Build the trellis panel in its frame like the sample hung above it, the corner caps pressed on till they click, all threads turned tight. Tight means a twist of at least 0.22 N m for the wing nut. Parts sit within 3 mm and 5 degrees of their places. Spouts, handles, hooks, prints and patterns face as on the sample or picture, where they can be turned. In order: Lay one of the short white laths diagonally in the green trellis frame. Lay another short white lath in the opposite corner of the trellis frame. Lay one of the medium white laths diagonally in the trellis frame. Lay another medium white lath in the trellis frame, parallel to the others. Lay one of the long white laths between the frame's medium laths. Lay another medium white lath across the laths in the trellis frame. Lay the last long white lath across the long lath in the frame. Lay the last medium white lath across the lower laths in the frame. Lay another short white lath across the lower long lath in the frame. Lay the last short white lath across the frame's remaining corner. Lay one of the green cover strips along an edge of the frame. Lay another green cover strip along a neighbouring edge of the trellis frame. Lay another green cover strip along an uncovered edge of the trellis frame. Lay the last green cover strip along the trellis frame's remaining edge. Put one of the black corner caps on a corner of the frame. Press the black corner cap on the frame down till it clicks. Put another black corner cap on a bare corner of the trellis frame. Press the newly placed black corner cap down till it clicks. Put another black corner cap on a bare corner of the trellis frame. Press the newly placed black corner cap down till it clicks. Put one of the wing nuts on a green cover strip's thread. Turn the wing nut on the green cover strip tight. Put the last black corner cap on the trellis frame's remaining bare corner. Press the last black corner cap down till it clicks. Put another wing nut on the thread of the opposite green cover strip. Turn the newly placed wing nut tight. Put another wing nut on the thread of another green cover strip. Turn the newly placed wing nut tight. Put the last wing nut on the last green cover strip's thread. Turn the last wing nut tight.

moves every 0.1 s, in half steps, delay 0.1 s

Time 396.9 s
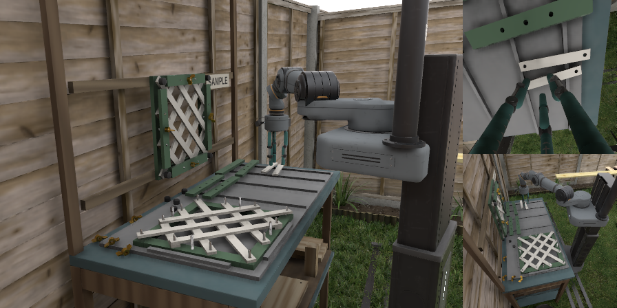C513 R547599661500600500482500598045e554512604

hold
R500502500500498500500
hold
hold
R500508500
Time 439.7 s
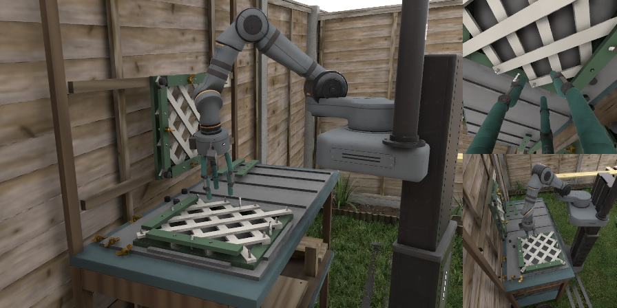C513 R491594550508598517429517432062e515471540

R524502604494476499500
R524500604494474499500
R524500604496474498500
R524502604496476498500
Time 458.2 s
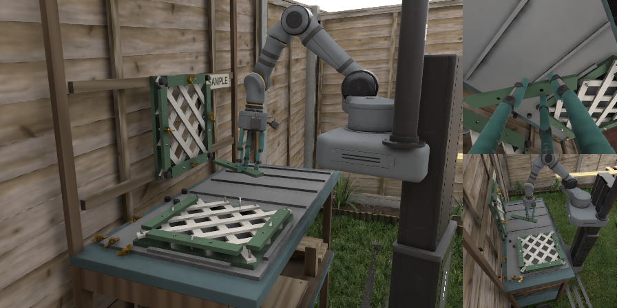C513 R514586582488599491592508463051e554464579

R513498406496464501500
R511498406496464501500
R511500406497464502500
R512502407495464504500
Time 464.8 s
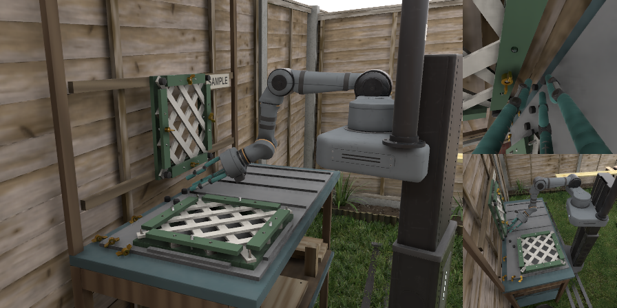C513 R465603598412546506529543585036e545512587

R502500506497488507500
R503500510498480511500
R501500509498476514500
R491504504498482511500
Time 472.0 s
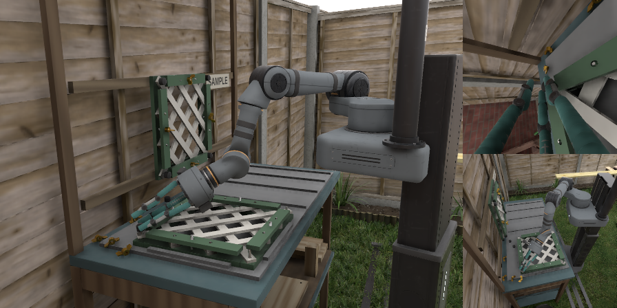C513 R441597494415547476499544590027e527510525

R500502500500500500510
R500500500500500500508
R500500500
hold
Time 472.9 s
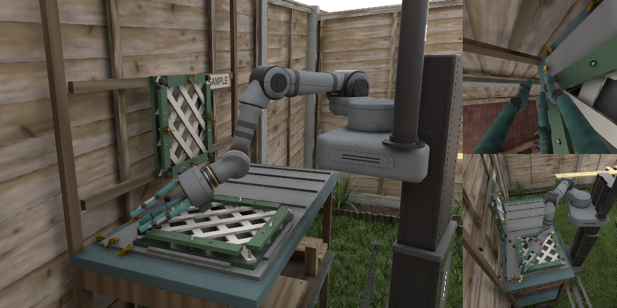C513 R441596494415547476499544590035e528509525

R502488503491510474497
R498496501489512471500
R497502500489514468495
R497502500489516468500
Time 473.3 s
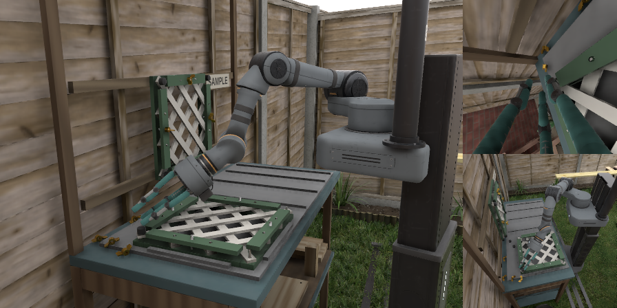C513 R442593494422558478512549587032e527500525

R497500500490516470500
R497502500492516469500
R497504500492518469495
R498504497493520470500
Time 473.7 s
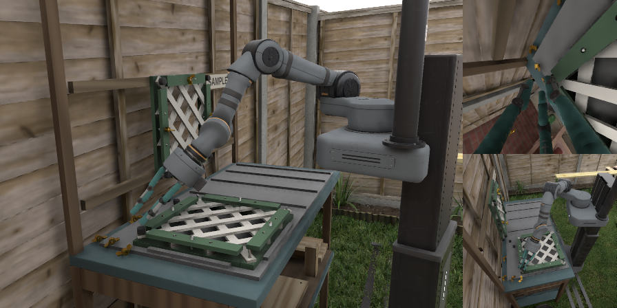C513 R442593494435574482534550580030e521492525

R498502497496518471496
R499502498496516474500
R498502501496516478500
R500500503499516481497
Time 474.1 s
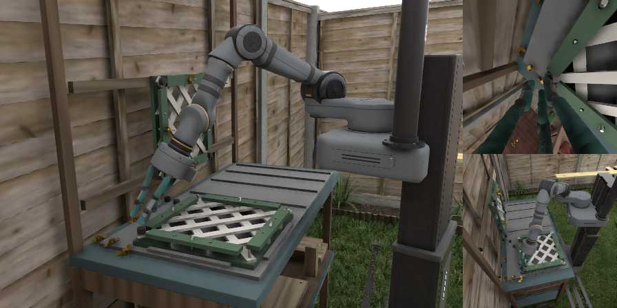C513 R441594494451586485554544572023e509483519

R497500500501512484500
R497502500502510489500
R499502498501508492500
R495500496499508491500
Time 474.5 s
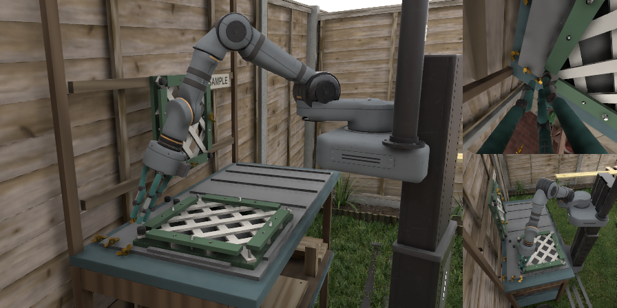C513 R441594493460591488565537566020e501477511

R499500498499508491500
R507502503502510489497
R506502505501516482500
R504504509502520476497
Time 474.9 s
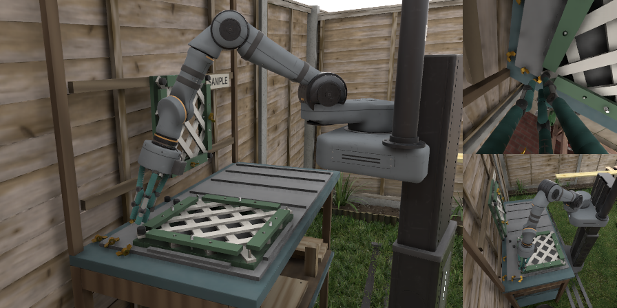C513 R440594492467594489572533562018e500477504

R500504510506522474500
R496502505506524474500
R497500502506524474500
R498500501506524474495
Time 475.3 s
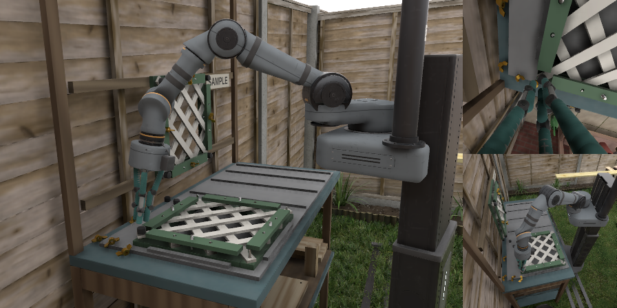C513 R441594493484599495586516549015e498484501

R500504500505518479500
R500508500503512488500
R500506500501506494500
hold
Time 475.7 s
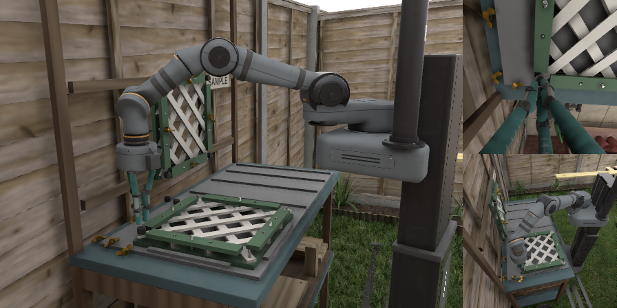C513 R441595494499600500593501537010e493494500

hold
R500510497500502500500
R502518496
R500520497
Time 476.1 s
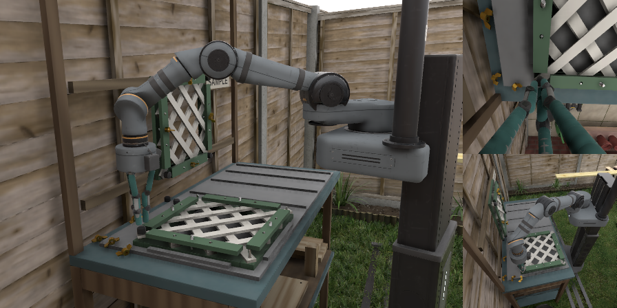C513 R441596494500600500594500535010e493495501

R500518500
R501518502
R501526502
R501530502
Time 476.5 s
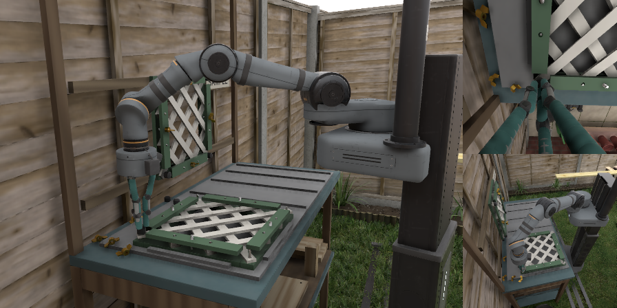C513 R441598493499600500594501535010e492497500

R501532502
R501534502
hold
hold
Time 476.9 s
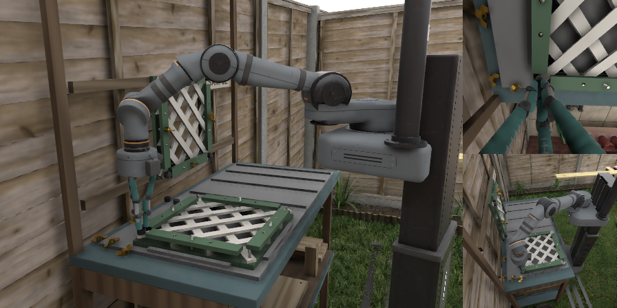C513 R441598493499600500594501535010e492497500

R501526502500500497497
R501516502500500497509
R501508502
R501500502
R501498502
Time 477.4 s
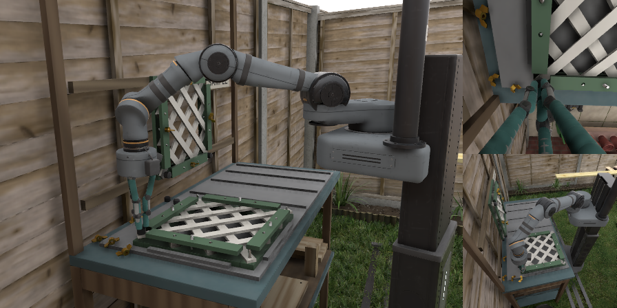C513 R441598493499600500594501535010e492496500

R501496502499500498519
hold
hold
hold
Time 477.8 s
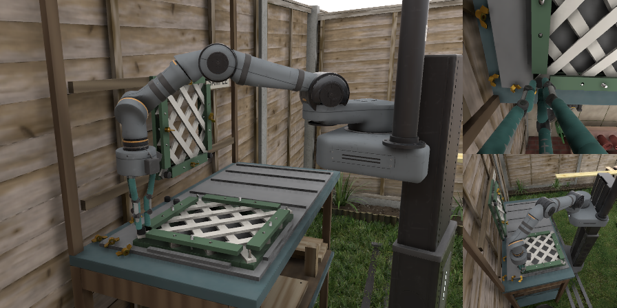C513 R441598493500600500594500535020e492496501

hold
R500504500
R500506500
R500508500
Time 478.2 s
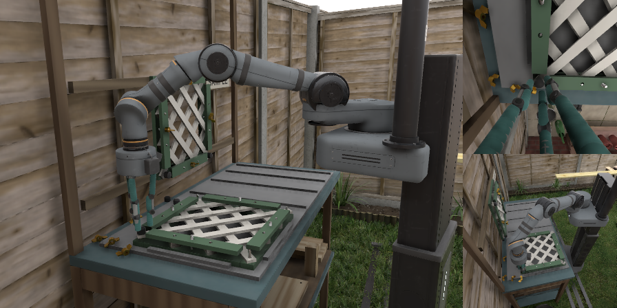C513 R441598493500600500594500535029e492496501

R500508500
R500506500
hold
hold
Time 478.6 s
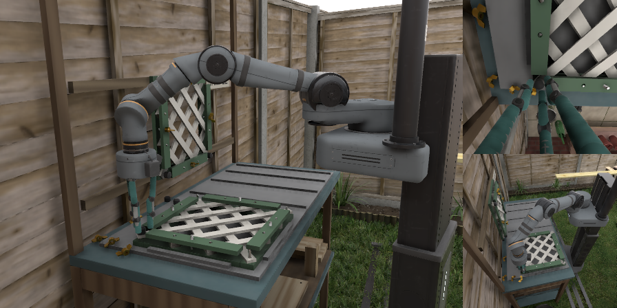C513 R441600493500600500594500535029e492497501

R500500500501500502471
hold
hold
hold
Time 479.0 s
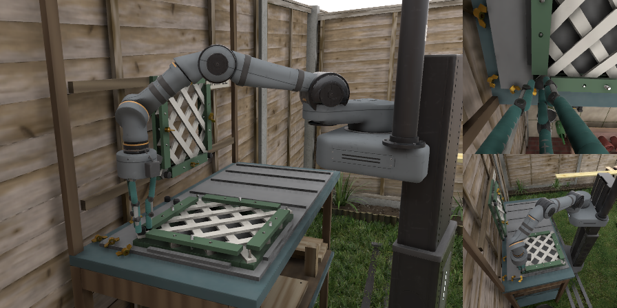C513 R441600493500600500594500535023e492497500

hold
hold
hold
hold
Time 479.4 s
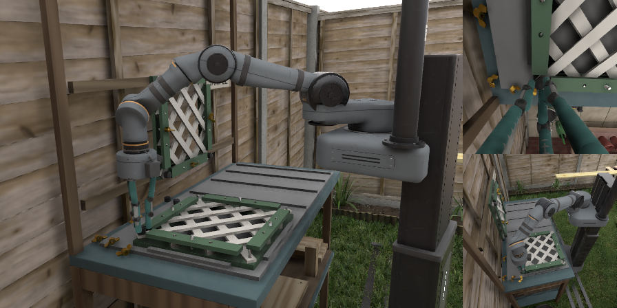C513 R441600493500600500594500535022e492497500

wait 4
R502498499
hold
R502496499
hold
hold
hold
R501498502
R501500502500500500510
R501500502500500500506
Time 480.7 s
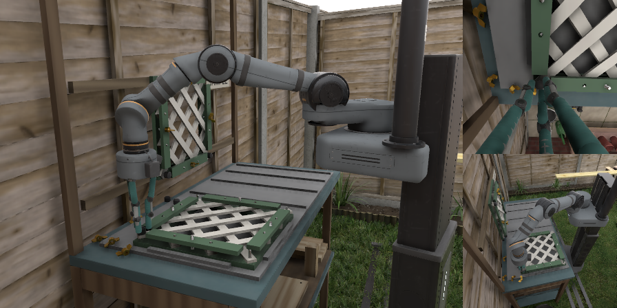C513 R441600493500600500594500535022e492497500

hold
hold
hold
hold
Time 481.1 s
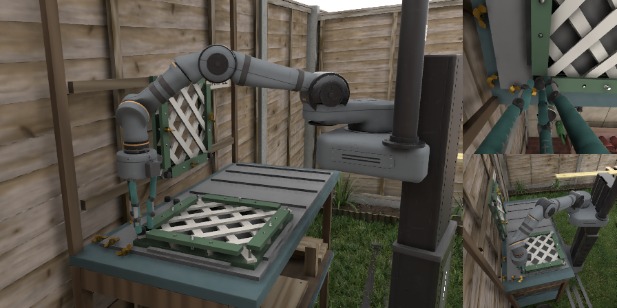C513 R441600493500600500594500535028e492497500

R500488500
R501474504502498499500
R503464518509490499500
R505462534516480498500
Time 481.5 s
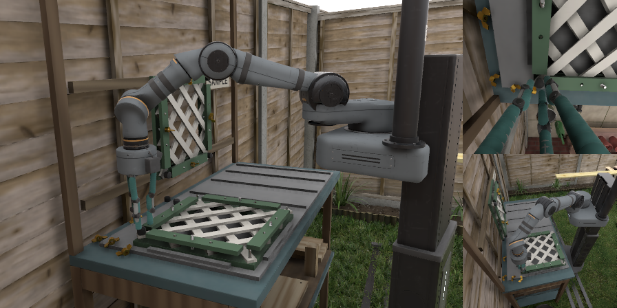C513 R441596494500600501593499537028e492495501

R508476541522476496500
R510490545525474494500
R510498547524472492500
R508498549524472492500
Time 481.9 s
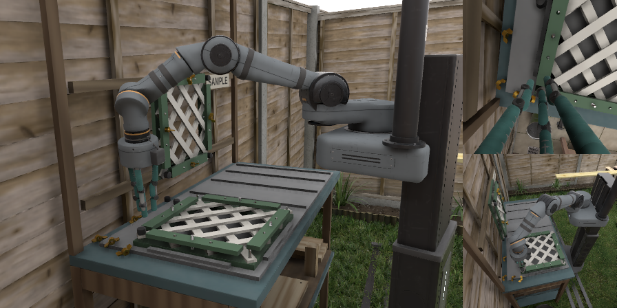C513 R443591503501598518584490553028e494492499

R510498547525474490500
R510498545525474490503
R509500546525474490500
R509498546523474488504
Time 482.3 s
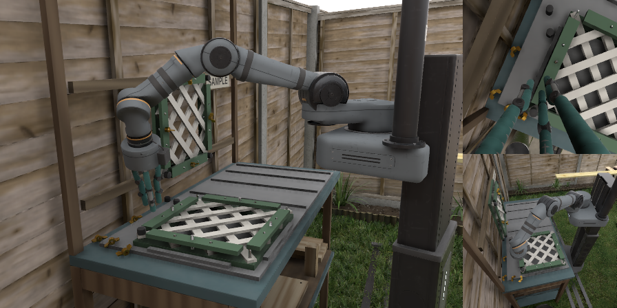C513 R445591514503594535571473565029e493493498

R510498547524474485500
R510498547524476485500
R509498546524476485500
R509496546524476482500
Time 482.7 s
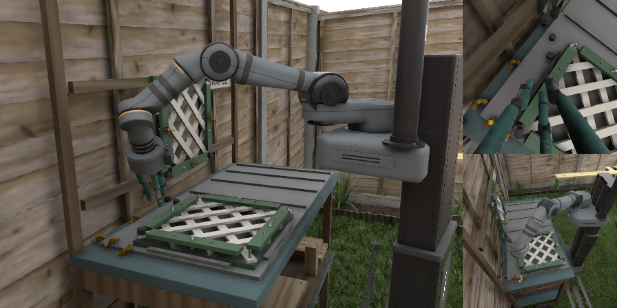C513 R447590524504586552553455571032e493496497

R510496547523478481503
R508498549523480481500
R510498547523480481500
R510498545523480481500
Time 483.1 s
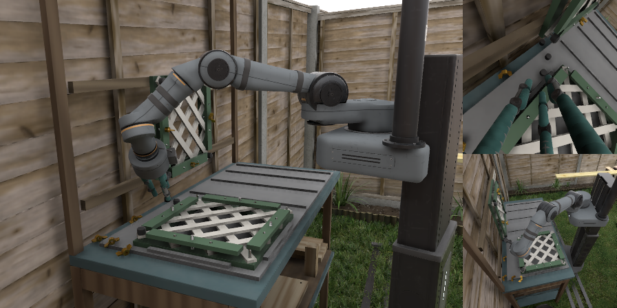C513 R449590535506575566533436569035e492500496

R510500547524480478500
R509504550522482479500
R508514556519486481500
R508524559517488483500
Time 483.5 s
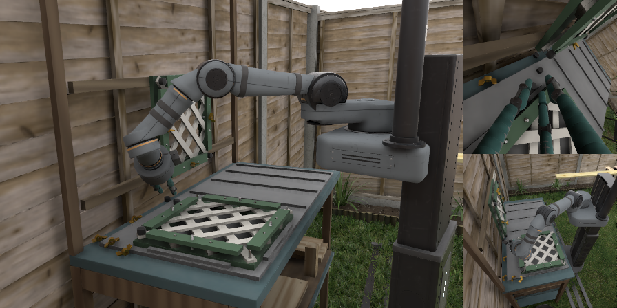C513 R451590546506562579512422561035e490506497

R506530555510492490500
R503534545505496496500
R504536539
R503536535500500500500
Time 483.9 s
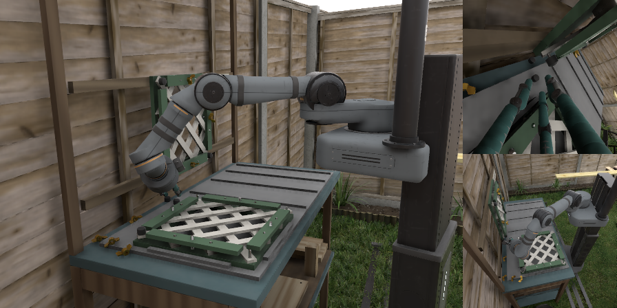C513 R452597557506556583504417555035e489514502

R500528527
R500518520
R500508510
hold
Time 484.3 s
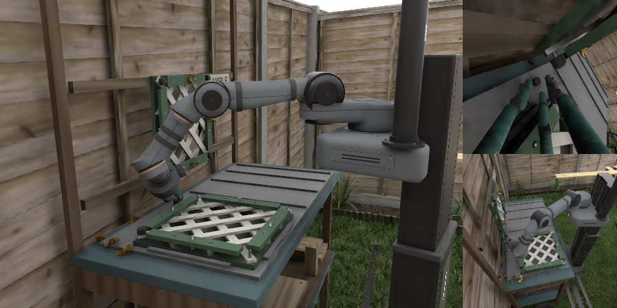C513 R452603563506556583504417555035e488519506

R500500500
hold
hold
R501506509
R501512519
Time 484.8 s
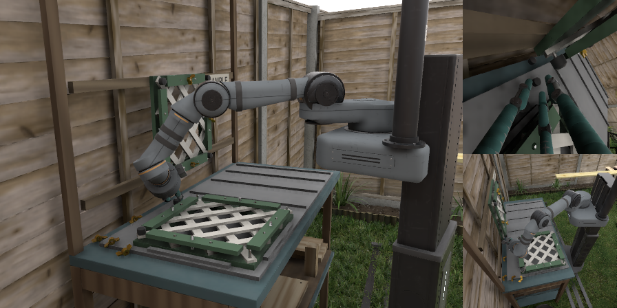C513 R452603563506556583504417556035e488519507

R500516524
R502516526
R500514524
R501512519
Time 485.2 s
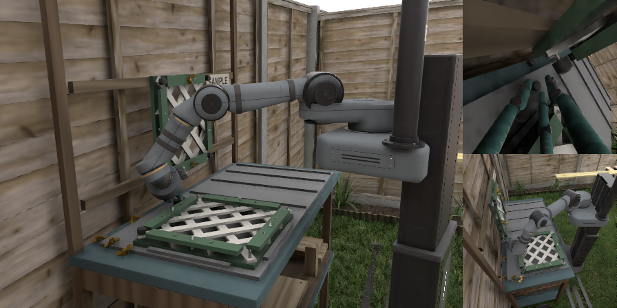C513 R453606568506556583504417556035e488521510

R500506510
R500502503
hold
R500500500500500500487
hold
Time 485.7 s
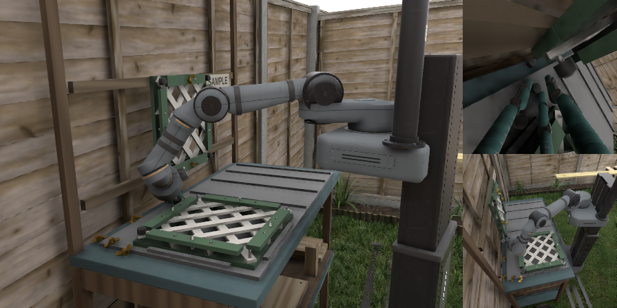C513 R453607570506556583504417556035e488523512

hold
hold
hold
hold
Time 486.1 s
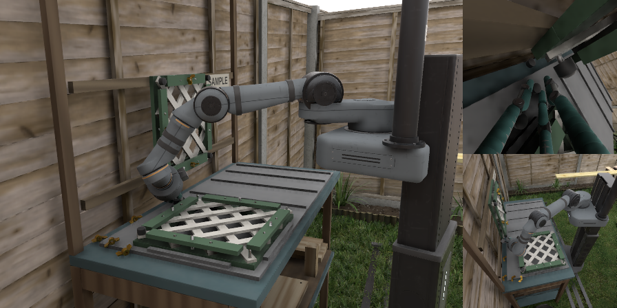C513 R453607570506556583504417556028e488523512

hold
R500500500500500500505
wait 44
R501492492
R503480480
R506464464
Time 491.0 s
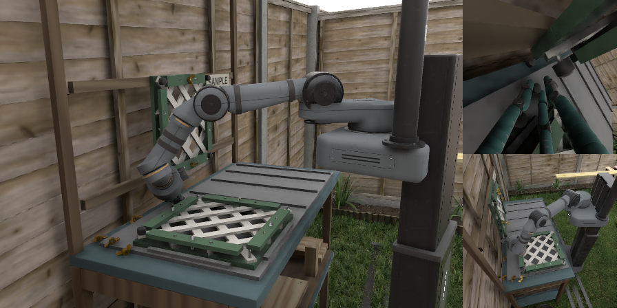C513 R453606569506556583504417556027e488522512

R510452449
R513446439e510444453
R517446435497504500500e512448449
R527454428495508504500
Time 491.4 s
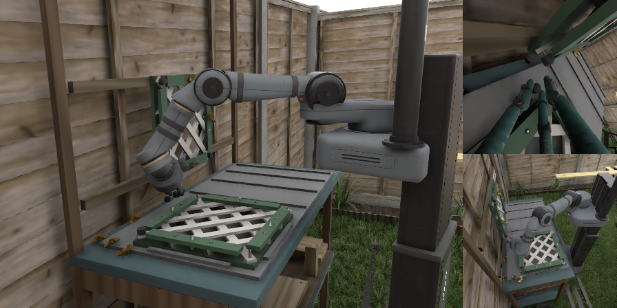C513 R455596557505556582504417556027e489511504

R535464423494514505500
R543480417489520505500
R551492414486524508500
R556498410486528508500
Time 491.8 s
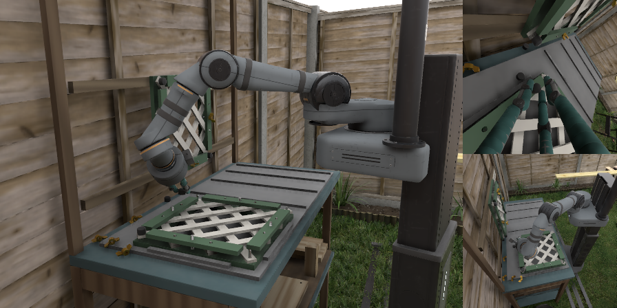C513 R463589540512562577515422561027e492500493

R559500408486530508500
R559502410486530508500
R559502410486532508500
R559502410486532505500
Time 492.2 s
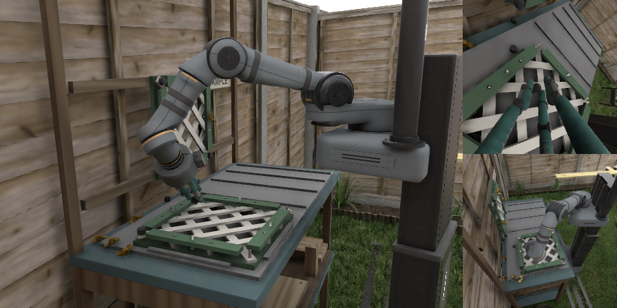C513 R476589520522571567533430563027e497494485

R559502408488532504500
R560502409490534503500
R559500408490534503500
R557500409491534501500
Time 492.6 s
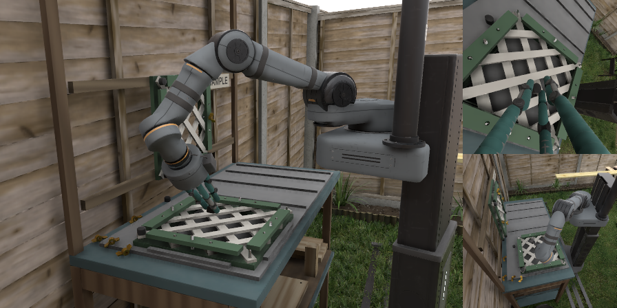C513 R489589500535577554550436558027e501490478

R559500410493534500500
R557500409493534497500
R557500409493534497500
R557500409495534496500
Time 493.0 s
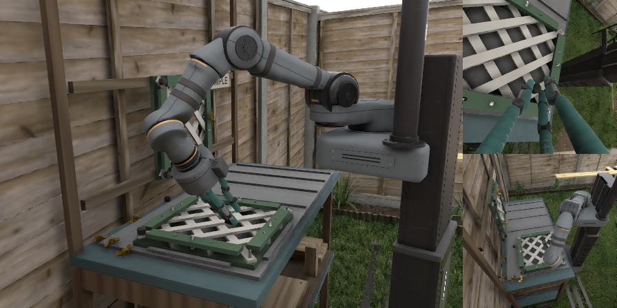C513 R503588477548579538565439545027e505489470

R555502416496532495500
R539514437496524495500
R521526465498514497500
R508528484
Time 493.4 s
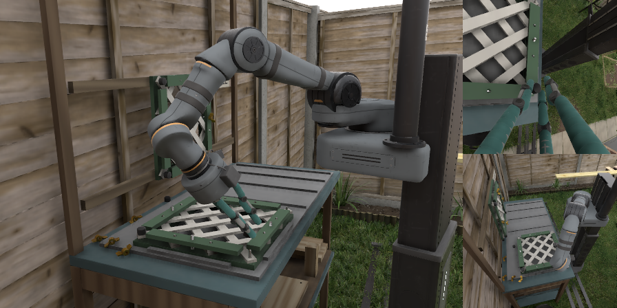C513 R512590464555578528570438535027e507490466

R502520496
R500510500
hold
hold
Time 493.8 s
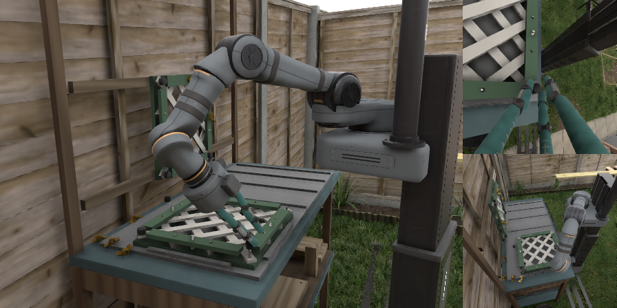C513 R513594463556578527570438534027e506494464

hold
hold
R500510500
R500518500
R500516500
